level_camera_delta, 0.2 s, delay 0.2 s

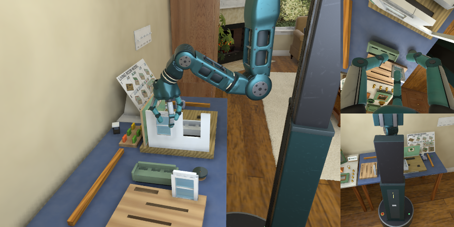R -23 405 766, 2 100 -1, 95 -3 -31, 48, tips 0 -32 152, 28 16 152, -28 16 152. Base. Camera 631, -2 44 90, 100 5 0

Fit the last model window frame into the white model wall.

R525533390498465500499t500500500i500500500m499500500 B500500500
